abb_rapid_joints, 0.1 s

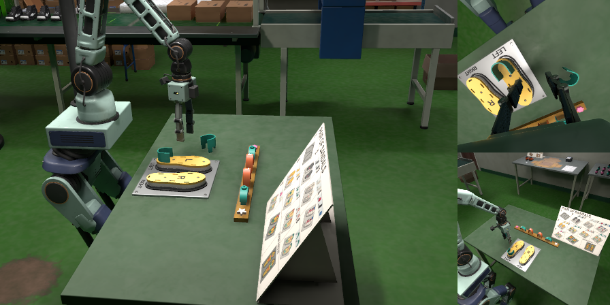R joints 12 7 5 133 -2 40 8, 353 -46 930, 0 -1 -100, 25 97 -1, 61. Torso joints 328. Base. Camera 719 -1611 1616, -12 89 -43, 99 13 -3
MoveAbsJ [12.2,6.7,4.8,133.2,-1.6,40.3,8.1], vmax, fine, tool0;
g_MoveTo 61.0;
Set_torso [327.6];
Set_base [0.0,0.0,0.0];

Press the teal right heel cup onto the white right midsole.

MoveAbsJ [6.6,11.0,6.2,129.5,-1.8,39.4,24.2], vmax, fine, tool0;
